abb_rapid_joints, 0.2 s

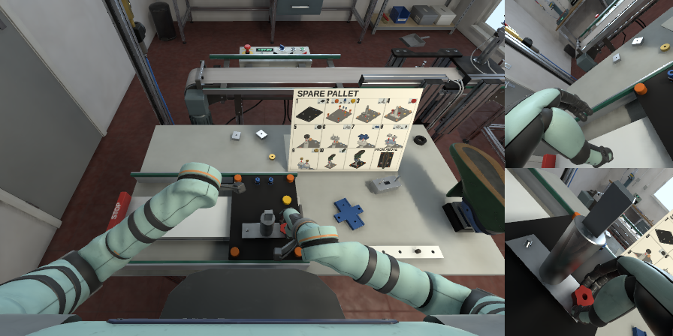R joints 9 35 -58 124 20 -88 90, 294 -95 92, -1 8 -100, 99 13 0, 24, tips 12 21 104, 20 57 105, 5 58 105. L joints 21 22 -44 124 48 -139 122, 370 119 190, 0 0 -100, -94 -35 0, 52, tips 12 -7 104, 17 -72 105, 3 -72 105. Torso joints 377. Base. Head 0 54. Camera 73 -1 718, 57 0 -82, 0 -100 0
T_ROB_R: MoveAbsJ [9.1,35.1,-57.7,123.7,20.1,-88.2,89.7], vmax, fine, tool0;
T_ROB_R: g_MoveTo 24.2;
T_ROB_R: Set_thumb [12.1,20.7,104.3];
T_ROB_R: Set_index [20.4,57.3,105.1];
T_ROB_R: Set_middle [5.2,57.6,104.9];
T_ROB_L: MoveAbsJ [20.7,22.5,-43.8,124.1,47.9,-139.0,121.5], vmax, fine, tool0;
T_ROB_L: g_MoveTo 51.9;
T_ROB_L: Set_thumb [12.4,-7.1,104.4];
T_ROB_L: Set_index [17.4,-71.6,105.2];
T_ROB_L: Set_middle [3.2,-71.6,105.2];
Set_torso [377.1];
Set_base [0.0,0.0,0.0];
Set_head [0.1,54.3];

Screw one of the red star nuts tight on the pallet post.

T_ROB_R: MoveAbsJ [0.3,18.4,-50.1,119.6,13.5,-109.6,106.7], vmax, fine, tool0;
T_ROB_R: g_MoveTo 9.3;
T_ROB_R: Set_thumb [14.0,35.1,100.6];
T_ROB_R: Set_index [19.3,51.3,103.6];
T_ROB_R: Set_middle [5.1,51.6,103.2];
T_ROB_L: MoveAbsJ [20.7,22.6,-43.9,123.9,47.8,-138.7,121.5], vmax, fine, tool0;
T_ROB_L: g_MoveTo 51.6;
T_ROB_L: Set_thumb [12.4,-7.4,104.4];
T_ROB_L: Set_middle [3.3,-72.3,105.2];
